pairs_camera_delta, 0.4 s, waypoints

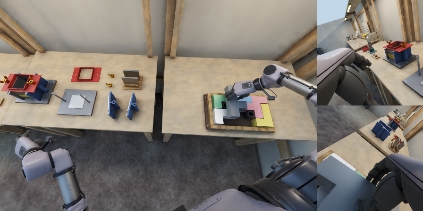R 441 -44 801, 0 36 93, -100 -2 1, 43, tips 15 15 124, 23 73 126, 5 73 126, -12 43 56, -28 41 51. L -547 150 632, -21 -5 98, 92 32 21, 96, tips 15 12 123, 26 -105 124, 5 -106 125, -16 -106 122, -40 -102 103. Base. Camera 877, 0 -36 -93

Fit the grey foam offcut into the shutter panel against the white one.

R: position x=+12 y=+30 z=-12 rotation rx=-0.3 ry=-10.0 rz=-25.1 grip=-14 thumb thumb_x=+1 thumb_y=+13 thumb_z=-2 index index_x=-1 index_y=-7 index_z=-1 middle middle_x=+0 middle_y=-7 middle_z=-2 ring ring_x=+0 ring_y=-1 ring_z=+1 little little_x=+0 little_y=+0 little_z=+0 | L: position x=+0 y=+0 z=+0 | base forward=+0 left=+0 turn_left=+0.0
